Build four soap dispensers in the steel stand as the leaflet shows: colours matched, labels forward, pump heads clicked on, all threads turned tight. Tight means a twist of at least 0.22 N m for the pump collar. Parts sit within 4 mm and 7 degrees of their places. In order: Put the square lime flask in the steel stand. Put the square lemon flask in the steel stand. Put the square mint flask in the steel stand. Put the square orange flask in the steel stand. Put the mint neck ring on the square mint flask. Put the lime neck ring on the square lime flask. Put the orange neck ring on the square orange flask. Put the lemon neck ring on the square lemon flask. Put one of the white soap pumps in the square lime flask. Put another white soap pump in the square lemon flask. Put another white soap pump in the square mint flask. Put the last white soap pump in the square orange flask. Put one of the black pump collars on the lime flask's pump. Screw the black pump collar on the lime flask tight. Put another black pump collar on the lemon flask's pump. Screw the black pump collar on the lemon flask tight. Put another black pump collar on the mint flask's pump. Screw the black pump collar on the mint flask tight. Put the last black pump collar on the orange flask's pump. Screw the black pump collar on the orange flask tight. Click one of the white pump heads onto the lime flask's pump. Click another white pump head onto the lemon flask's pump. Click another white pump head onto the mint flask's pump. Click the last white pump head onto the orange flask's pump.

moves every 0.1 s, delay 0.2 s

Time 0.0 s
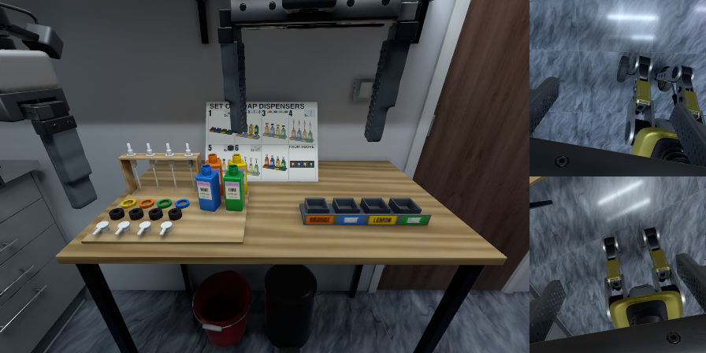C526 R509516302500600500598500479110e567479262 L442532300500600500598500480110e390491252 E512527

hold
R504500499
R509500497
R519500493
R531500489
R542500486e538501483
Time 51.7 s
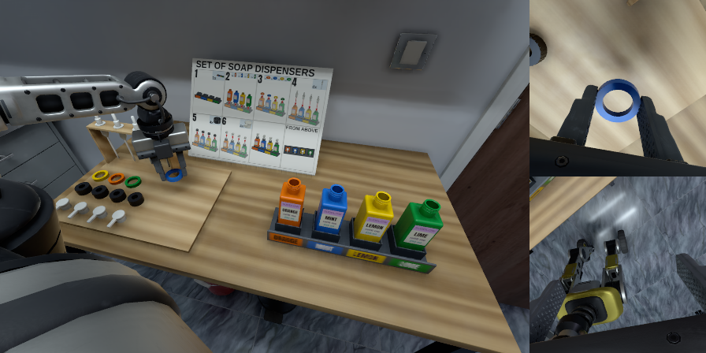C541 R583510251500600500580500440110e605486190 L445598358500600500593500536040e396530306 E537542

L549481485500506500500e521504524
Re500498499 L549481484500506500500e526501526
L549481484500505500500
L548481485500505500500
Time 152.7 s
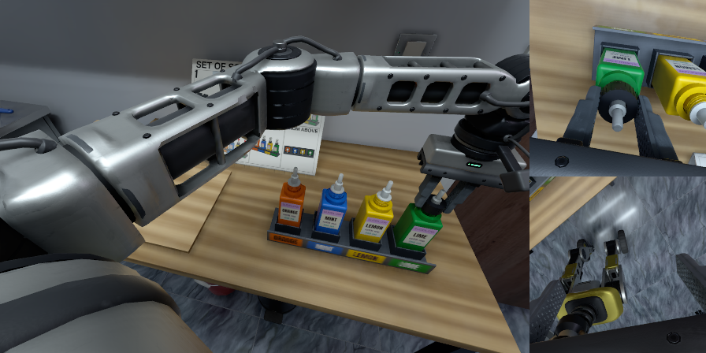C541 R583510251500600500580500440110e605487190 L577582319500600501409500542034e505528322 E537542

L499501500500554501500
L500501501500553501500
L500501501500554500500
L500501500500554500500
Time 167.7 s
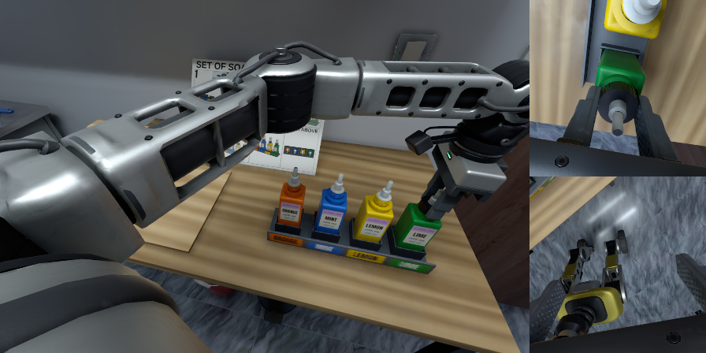C541 R583510251500600500580500440110e605487190 L577583319500600501537499593034e505530322 E537542

L500501501499551501500
L499501500500541501500
L499501500500530500500
L499500501500525500500
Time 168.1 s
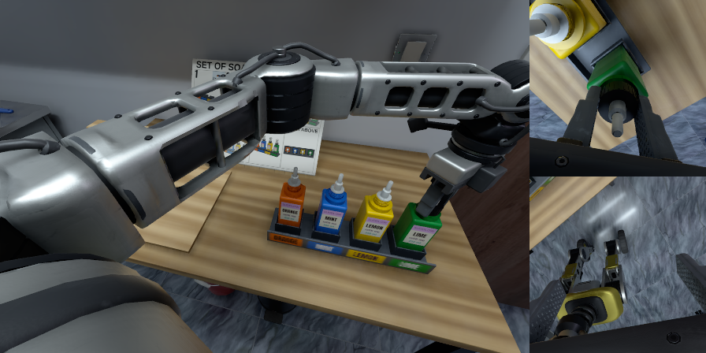C541 R583510251500600500580500440110e605487190 L577583320500600500593500538034e505530322 E537542

L500500500500525501500
L500500500500525501500
L500500500500524501500
L500500500500524501500
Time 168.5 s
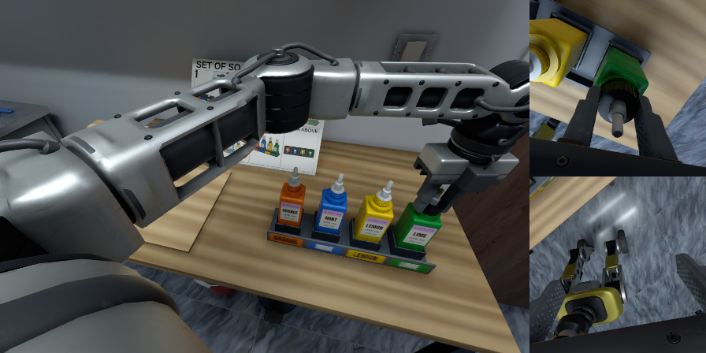C541 R583510251500600500580500440110e606487190 L577583320501600500600499496034e504530322 E537542

L500500500500525500500
L499500500500525500500
L499500500500525501500
L500500500500497500500
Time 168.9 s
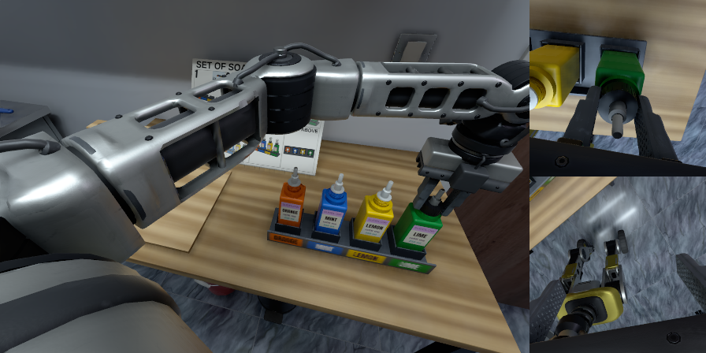C541 R583510251500600500580500440110e605487190 L577583320501600500592500460034e504530322 E537542

hold
hold
hold
hold
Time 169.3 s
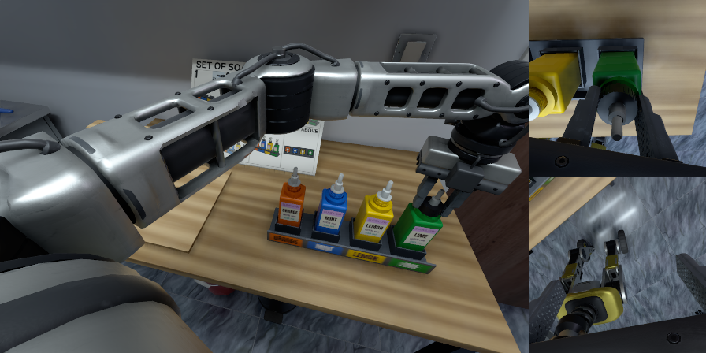C541 R583510251500600500580500440110e605487190 L577584320501600500589499454034e504530322 E537542

L500500500500507500500
L500500500500516500500
L500500500500519500500
L500500500500519500500
L499500500500512500500
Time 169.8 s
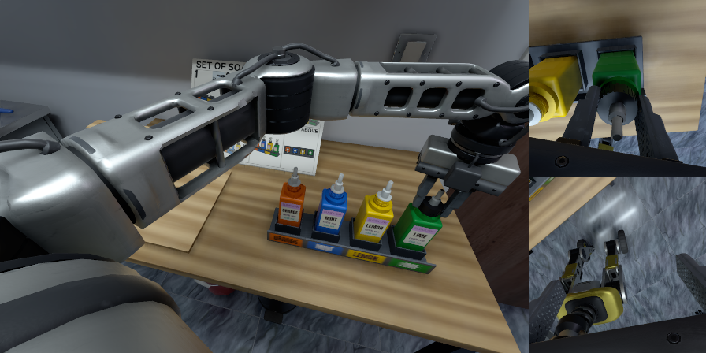C541 R583510251500600500580500440110e605487190 L577584320501600500583499445035e504530322 E537542

hold
hold
L500500500
L500500500500501501510
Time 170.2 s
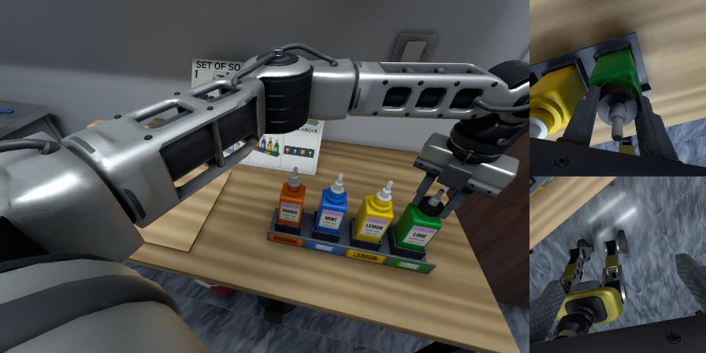C541 R583510251500600500580500440110e605487190 L577584320501600500573499431034e504530322 E537542

hold
hold
hold
L500500500501496500500
L500500500500477500500
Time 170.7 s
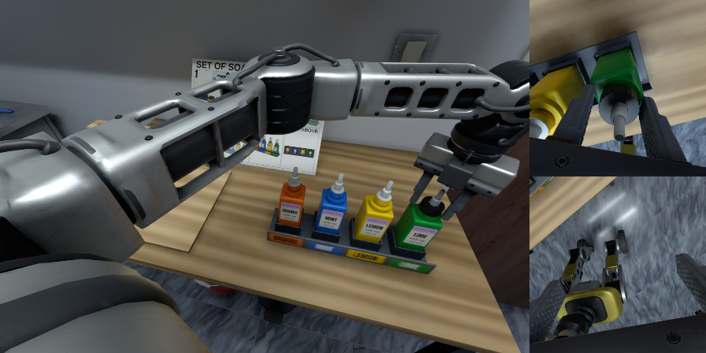C541 R583510251500600500580500440110e605487190 L577584320501600500572500431044e504530322 E537542

L500499500500458499500
L500499500500449499500
L500500500500447500500
L500500500499447500500
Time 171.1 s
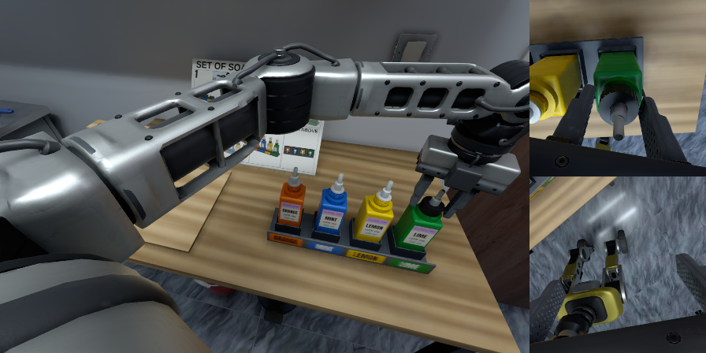C541 R583510251500600500580500440110e605487190 L577583320501600500587500450044e504530322 E537542

L500500500499451500500
L500500500500469500500
hold
L500500500
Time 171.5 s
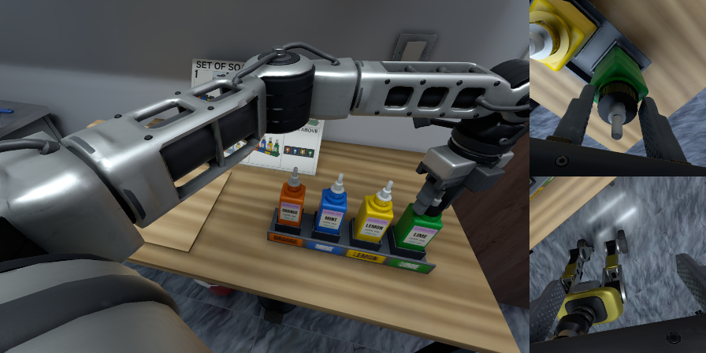C541 R583510251500600500580500440110e605487190 L577583320501600500594499535044e504530322 E537542

L500500500500500500485
hold
hold
hold
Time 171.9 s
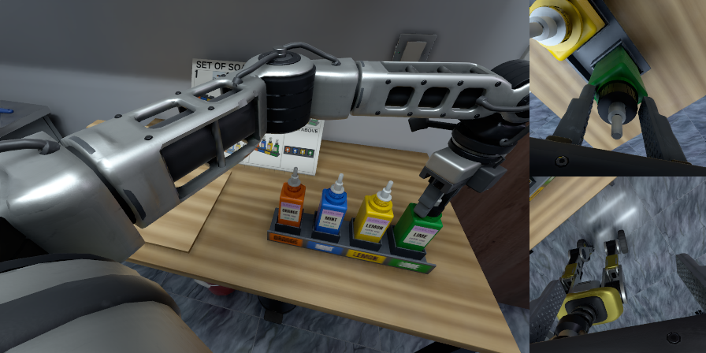C541 R583510251500600500580500440110e605487190 L577583320500600500590499544044e505530322 E537542

hold
L500500500500500499494
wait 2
L501500500500500500500
hold
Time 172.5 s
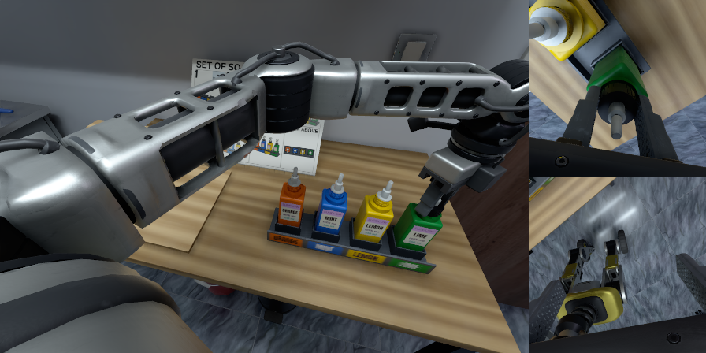C541 R583510251500600500580500440110e606487190 L577583320501600500590499544034e504530322 E537542

hold
L500500500500511500500
L500500500500522500500
L500500500500526500500
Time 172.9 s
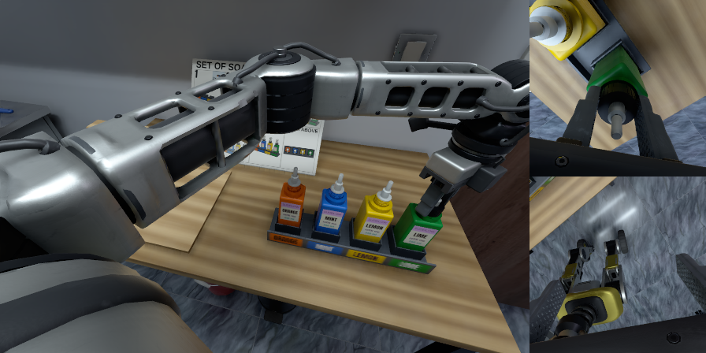C541 R583510251500600500580500440110e605487190 L577583320500600500590499544034e505530322 E537542

L500500501500525500500
L500500501500525500500
L500500500500526500500
L500500499500526500500
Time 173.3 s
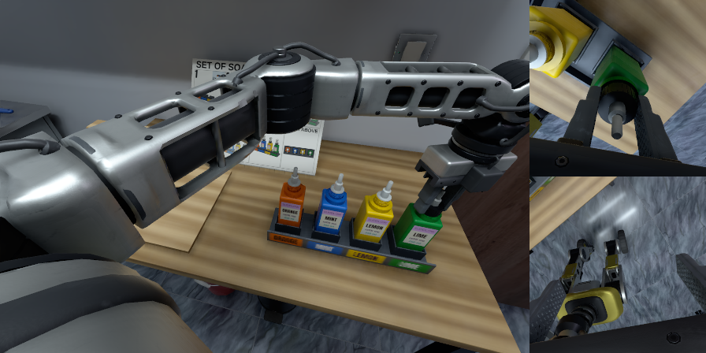C541 R583510251500600500580500440110e605487190 L577583320500600500599500511033e505530322 E537542

L500500500500525500500
L500500500500519500500
L500500500500513500500
L500500500500510500500
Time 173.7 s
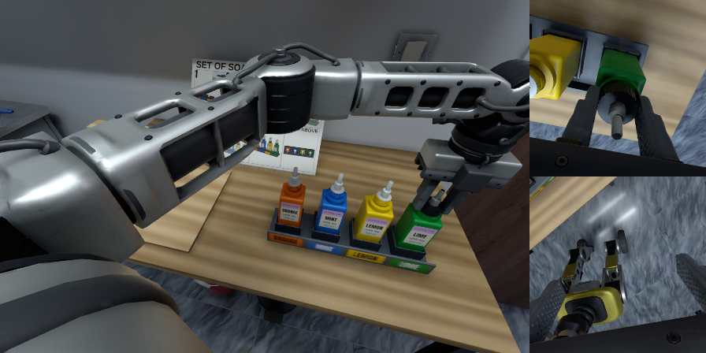C541 R583510251500600500580500440110e605487190 L577583320501600500598499478035e504530322 E537542

L500500500500508500500
L499500500500508500500
L499500500500510500500
L500500500501517500500
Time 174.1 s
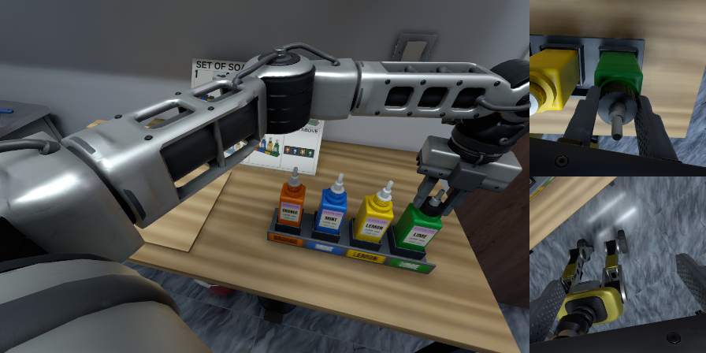C541 R583510251500600500580500440110e605487190 L577583320501600500591499460034e504530322 E537542

L500500500500498500500
hold
hold
hold
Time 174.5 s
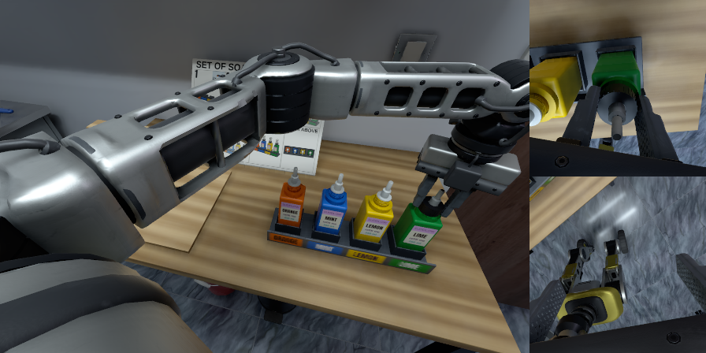C541 R583510251500600500580500440110e606487190 L577583320501600500587499451034e504530322 E537542

hold
L500500500500508500500
L500500500500516500500
L500500500500519500500
L500500500500519500500
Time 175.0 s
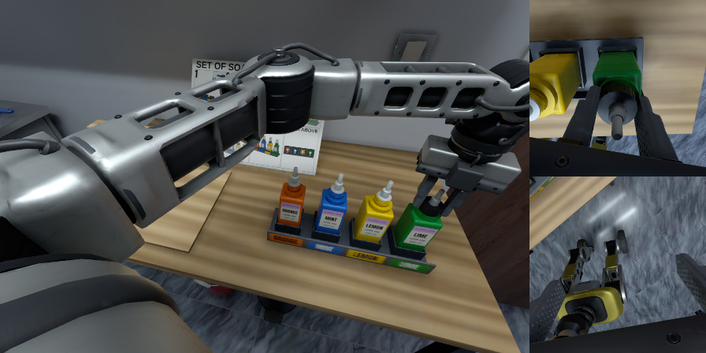C541 R583510251500600500580500440110e605487190 L577583320501600500588499453034e504530322 E537542

L499500500500512500500
hold
hold
L500500500
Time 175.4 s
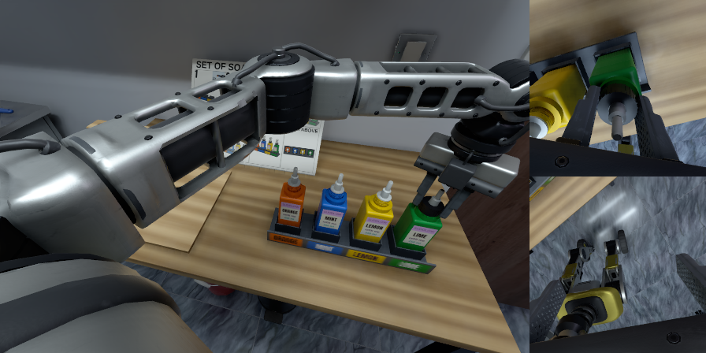C541 R583510251500600500580500440110e605487190 L577583320501600500573499431035e504530322 E537542

L500500500500502500500
L500500500500509500500
L500500500500514500500
L500500500500510500500
L500500500500504500500
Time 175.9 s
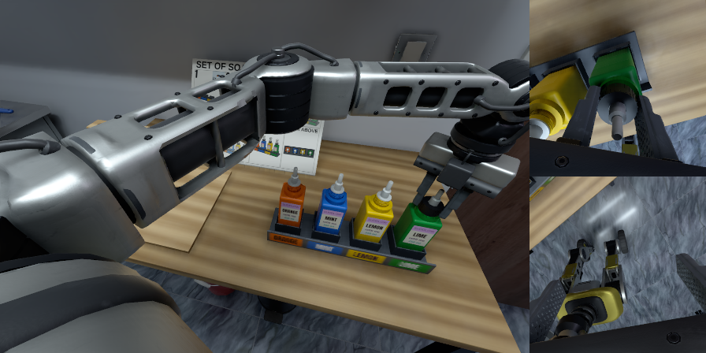C541 R583510251500600500580500440110e605487190 L577583320501600500571499429035e504530322 E537542

hold
hold
L500500500500500500510
hold
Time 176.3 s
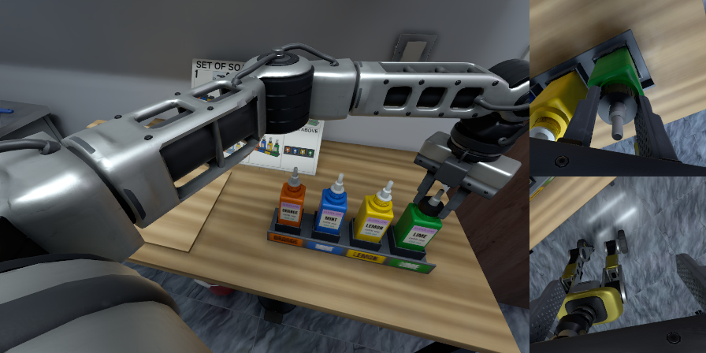C541 R583510251500600500580500440110e605487190 L577583320501600500562499421034e504530322 E537542

hold
hold
L500500500500488500500
L500500500500467500500
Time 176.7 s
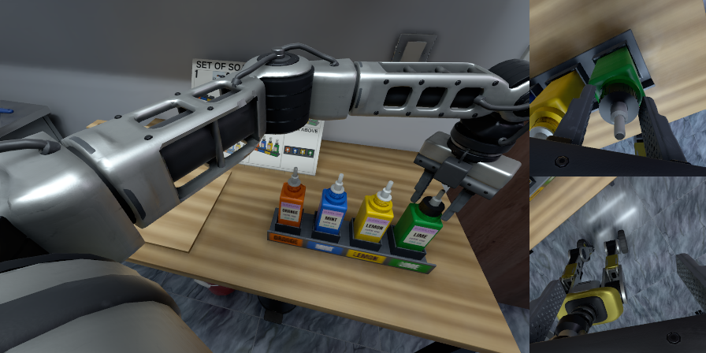C541 R583510251500600500580500440110e605487190 L577583320501600500562499421044e504530322 E537542

L500500500500452500500
L500500500500447500500
L500500500500447500500
L500500500499447500500
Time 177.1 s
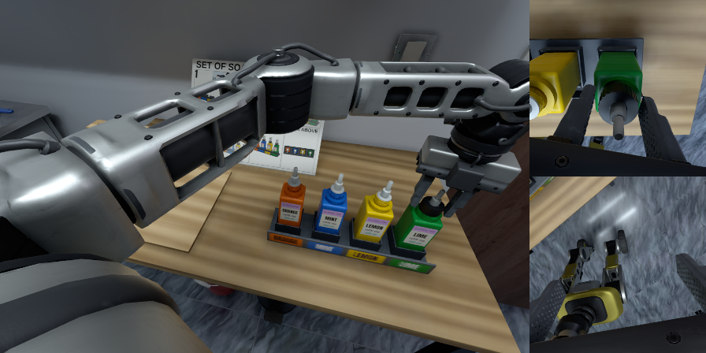C541 R583510251500600500580500440110e605487190 L577583320501600500593499464044e504530322 E537542

L500500500499459500500
L500500500500481500500
L500500500500495500500
hold
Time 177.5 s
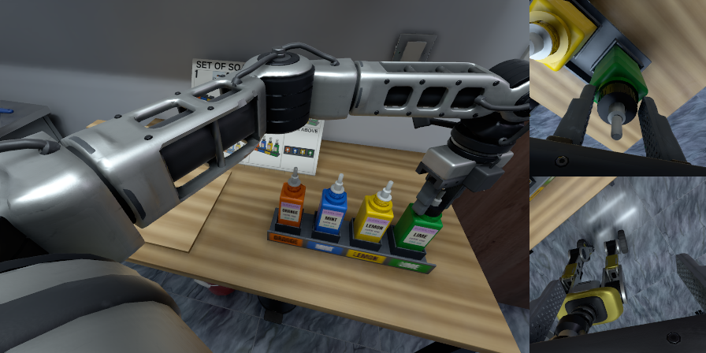C541 R583510251500600500580500440110e605487190 L577583320501600500595499530044e504530322 E537542

L500500500500500500485
hold
hold
hold
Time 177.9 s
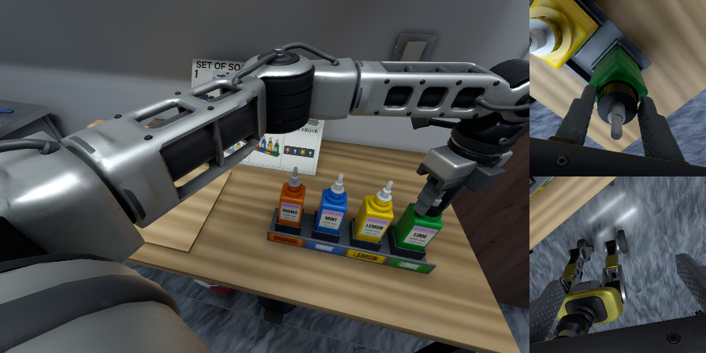C541 R583510251500600500580500440110e605487190 L577583320501600500595499531034e504530322 E537542

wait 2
L500500500500511500500
L500500500500522500500
L500500500500525500500
L500500500500524500500
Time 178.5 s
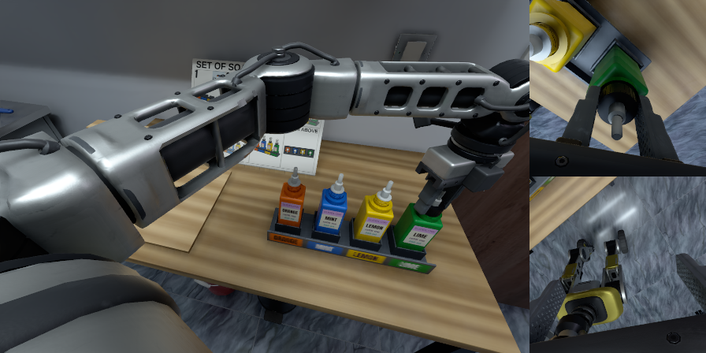C541 R583510251500600500580500440110e605487190 L577583320501600500598499521035e504530322 E537542

L500500500501518500500
L500500500500497500500
hold
hold
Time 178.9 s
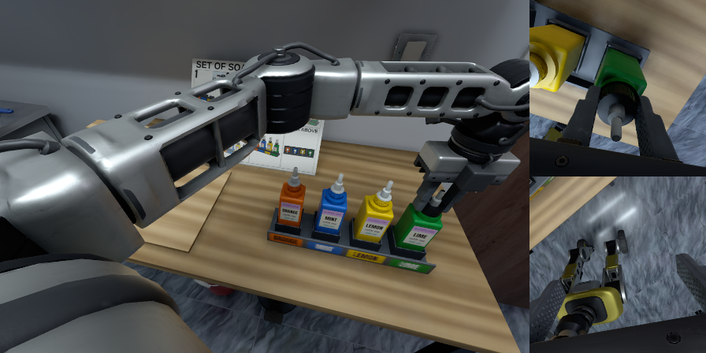C541 R583510251500600500580500440110e605487190 L577583320501600500600499494035e504530322 E537542

hold
hold
L500500500500508500500
L500500500500516500500
L500500500500519500500
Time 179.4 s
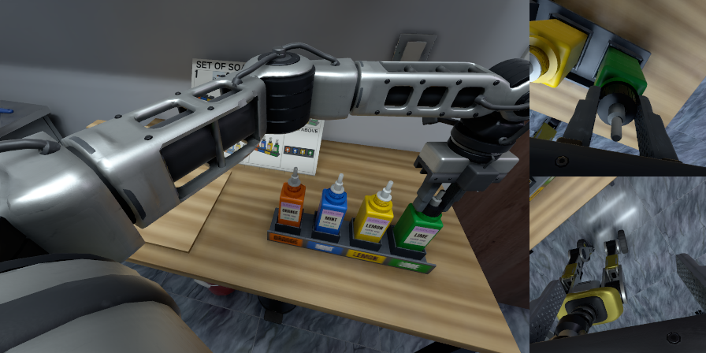C541 R583510251500600500580500440110e605487190 L577583320501600500600499499034e504530322 E537542

L500500500500519500500
L500500500500512500500
hold
hold
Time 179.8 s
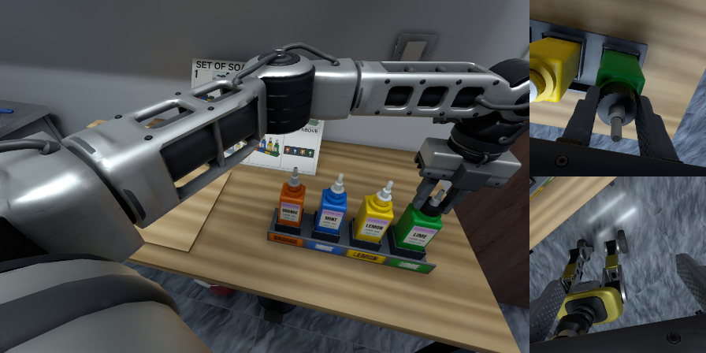C541 R583510251500600500580500440110e605487190 L577583320501600499596499474035e504530322 E537542

L499500500500511500500
L499500500500521500500
L500500500500524500500
L500500500500524500500
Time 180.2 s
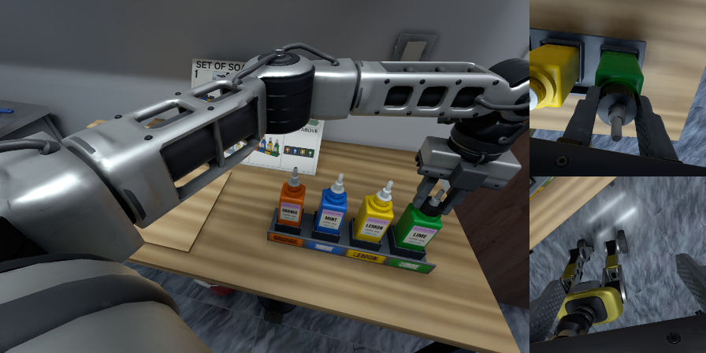C541 R583510251500600500580500440110e605487190 L577583320501600499592499462034e504530322 E537542

L500500500501525500500
L499500500501524500500
L499500500500518500500
L500500500500511501500
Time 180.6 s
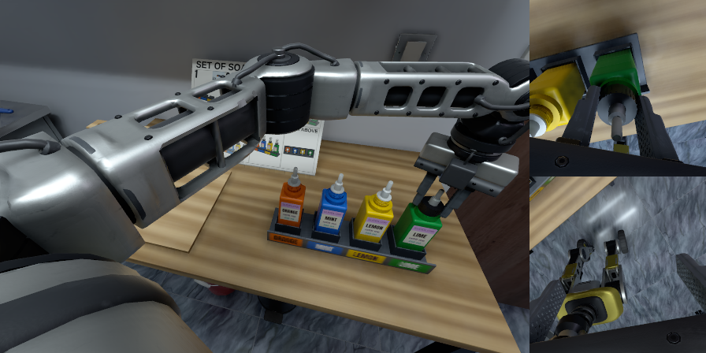C541 R583510251500600500580500440110e605487190 L577583320501600500573499432035e504530322 E537542

L500500500500508501500
L500500500500508500500
L499500501500508500500
L499500500500509500500
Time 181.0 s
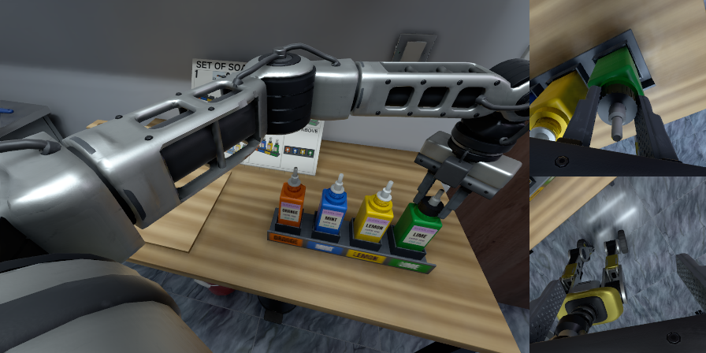C541 R583510251500600500580500440110e605487190 L577583320501600499560499420034e505530322 E537542

L499501500500515500500
L499501500500520500500
L500501501501515500500
L500500501
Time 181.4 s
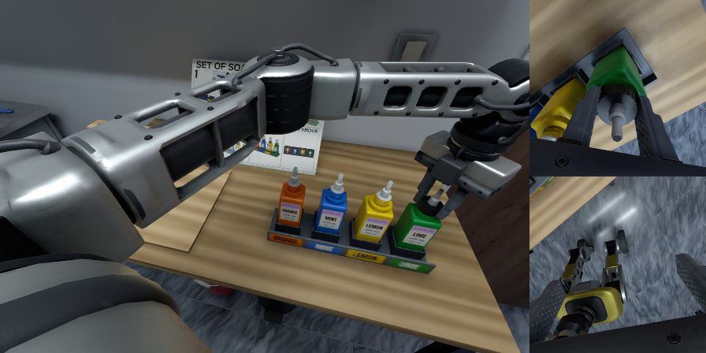C541 R583510251500600500580500440110e605487190 L577583320501600499545499411035e504530322 E537542

hold
hold
L499500501500509500500
L500500501500517500500
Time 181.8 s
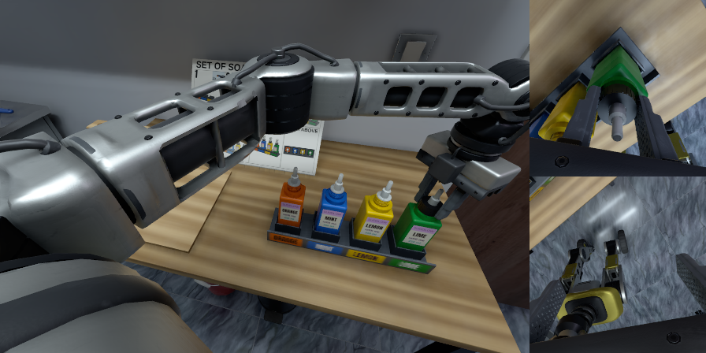C541 R583510251500600500580500440110e605487190 L577583320501600500537499407035e504530322 E537542

L500500500500520501500
L499501500501519501500
L499501500501512500500
hold
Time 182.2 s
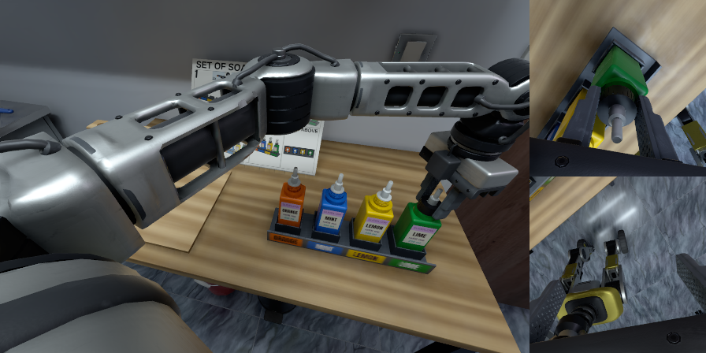C541 R583510251500600500580500440110e605487190 L577583320501600499518499402035e504530322 E537542

hold
L500500500500505500500
hold
L500501500501503500500
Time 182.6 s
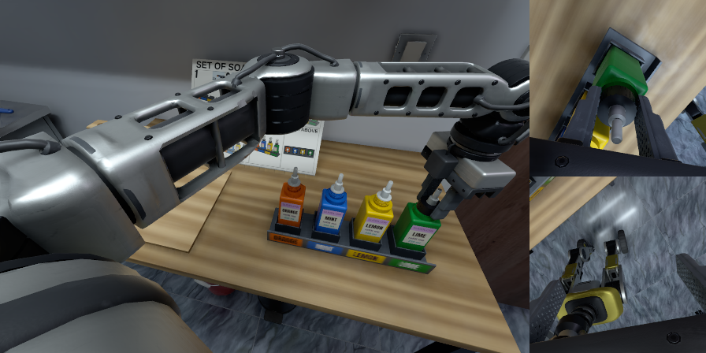C541 R583510251500600500580500440110e605487190 L577583320501600499508499400034e504530322 E537542

hold
hold
L500500501500501500510
hold
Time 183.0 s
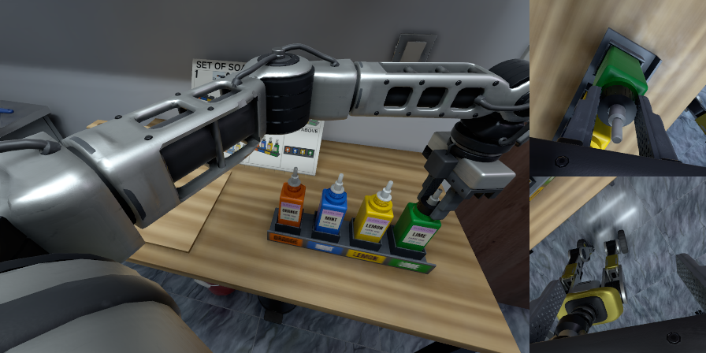C541 R583510251500600500580500440110e605487190 L577583320501600500505500400034e504530322 E537542

hold
L500500500500501500500
L500500500500498500500
L500500500500481500500
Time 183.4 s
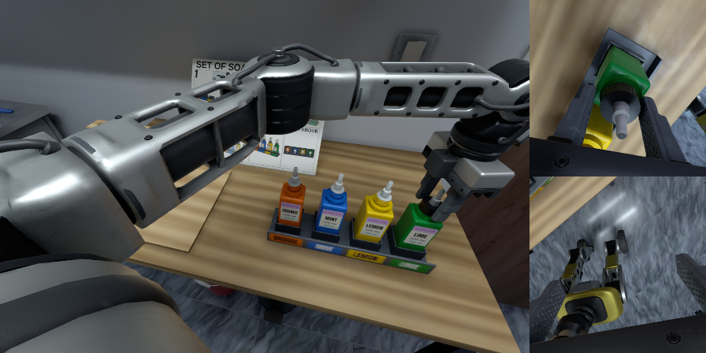C541 R583510251500600500580500440110e605487190 L577583320501600500504500400044e504530322 E537542

L500500499500463500500
L500500500500456500500
L500500500500455500500
L500500500500454500500
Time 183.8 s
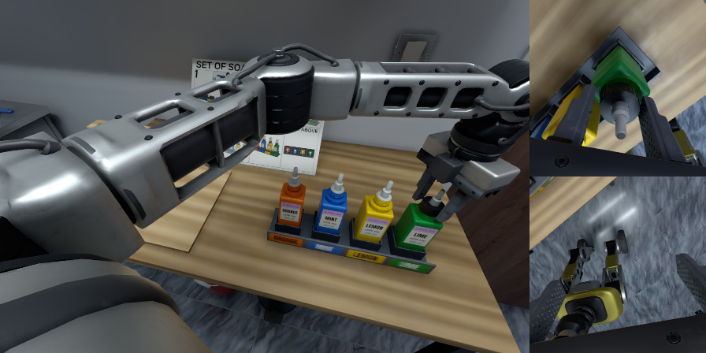C541 R583510251500600500580500440110e605487190 L577583320501600500540499409044e504530322 E537542

L500500500500455500500
L500500500499455500500
L500500500499458500500
L500500500500474500500
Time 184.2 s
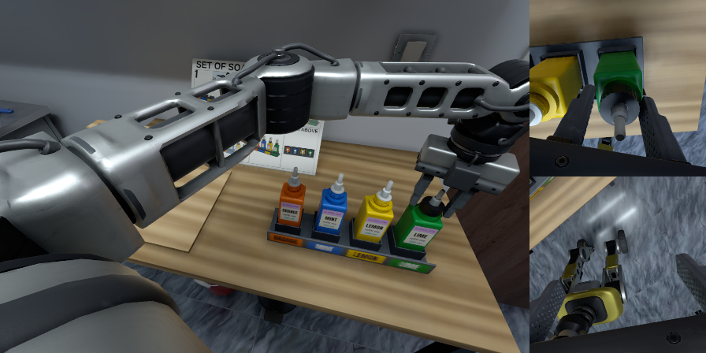C541 R583510251500600500580500440110e605487190 L577583320501600500590499455044e504530322 E537542

L500500500500491500500
hold
L500500500500500500484
hold
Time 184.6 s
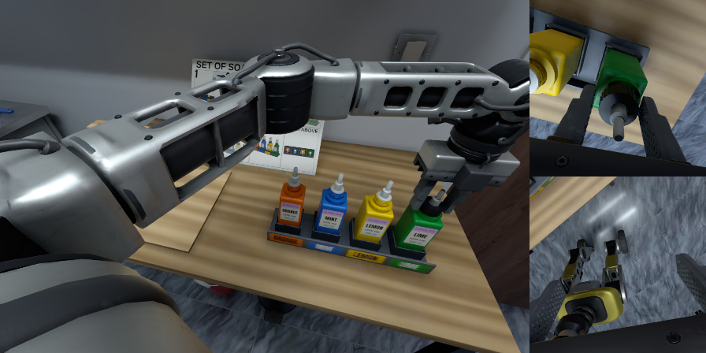C541 R583510251500600500580500440110e605487190 L577583320501600500599499486044e504530322 E537542

hold
hold
L500500500500500500493
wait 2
L500500500500510500500
L500500500500521500500
L500500500500525500500
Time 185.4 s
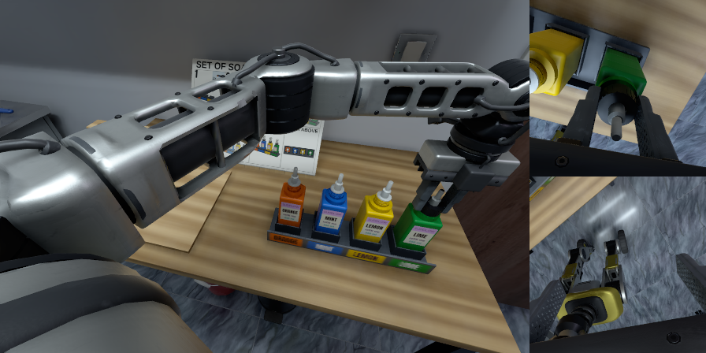C541 R583510251500600500580500440110e605487190 L577583320501600500599499487034e504530322 E537542

L500500500500524500500
L500500500500517500500
L500501500500512500500
L500500500500497500500
